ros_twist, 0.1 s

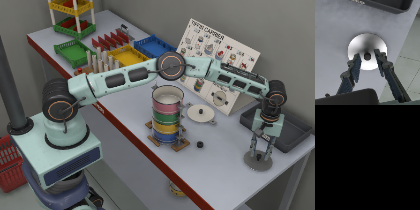R 594 -394 44, 1 0 -100, 50 -87 0, 36. Base. Camera -271 -872 1011, 48 61 -63, 78 -62 0

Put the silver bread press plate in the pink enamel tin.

twist: {linear: {x: 0.002, y: 0.000, z: -0.023}, angular: {x: 0.00, y: 0.00, z: 0.00}}
gripper: {position: 0.036}
cmd_vel: {linear: {x: 0.000, y: 0.000}, angular: {z: 0.00}}
